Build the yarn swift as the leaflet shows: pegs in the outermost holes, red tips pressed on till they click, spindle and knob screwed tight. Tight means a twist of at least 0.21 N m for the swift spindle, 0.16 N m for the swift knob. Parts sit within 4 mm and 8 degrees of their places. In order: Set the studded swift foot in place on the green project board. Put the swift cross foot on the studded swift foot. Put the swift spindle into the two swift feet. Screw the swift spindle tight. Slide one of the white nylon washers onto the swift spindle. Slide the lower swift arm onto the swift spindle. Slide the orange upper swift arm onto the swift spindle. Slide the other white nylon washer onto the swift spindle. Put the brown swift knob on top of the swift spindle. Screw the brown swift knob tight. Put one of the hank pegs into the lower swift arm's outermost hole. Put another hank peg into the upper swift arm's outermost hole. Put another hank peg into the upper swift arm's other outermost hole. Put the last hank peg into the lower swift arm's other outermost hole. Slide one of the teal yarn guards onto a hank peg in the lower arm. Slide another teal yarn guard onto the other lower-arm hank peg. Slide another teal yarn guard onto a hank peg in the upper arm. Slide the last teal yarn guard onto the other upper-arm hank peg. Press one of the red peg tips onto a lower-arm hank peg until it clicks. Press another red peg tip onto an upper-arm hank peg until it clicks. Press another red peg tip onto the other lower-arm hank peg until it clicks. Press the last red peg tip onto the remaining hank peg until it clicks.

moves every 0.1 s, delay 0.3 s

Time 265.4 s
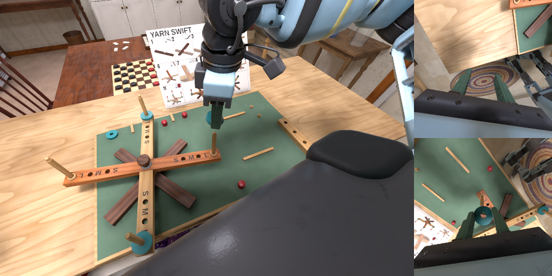C552 R503570319498600500487500401038e581518330 L382564251500600500599500485050e366542184 E470551

R503514503
R502519503
R500519501e500504501
R500517500e501504501
R500513500501500501500
R501511500
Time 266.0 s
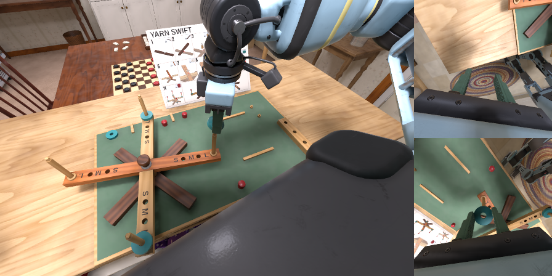C552 R503577320498600500487500401038e581521330 L382564251500600500599500485050e366542184 E470551

R501507500
R501506500
R502505500
R502504500
R501504500
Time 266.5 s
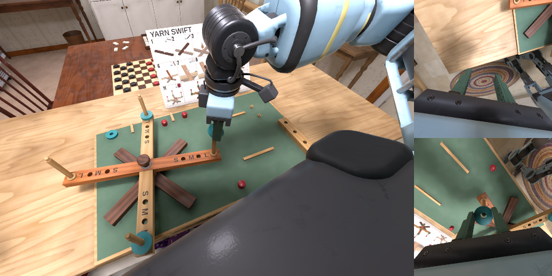C552 R504582320497600501487500401038e582523331 L383564251500600500599500485050e366542184 E470551

R499504500
R499503500500500498500
R499502500499500492500
R499501500498500486500
R498500500498500483500
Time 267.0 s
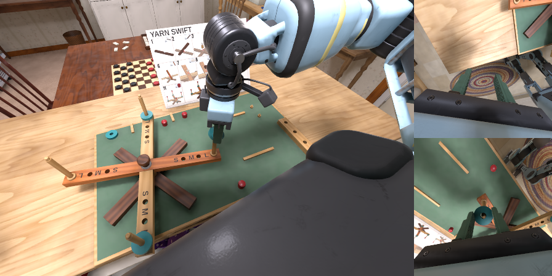C552 R504584320498600501487501401038e582524331 L383564251500600500599500485050e366542184 E470551

R498500500498500482500
R498501500497500483500
R499502500498500484500
R500503500499500490500
R500503500
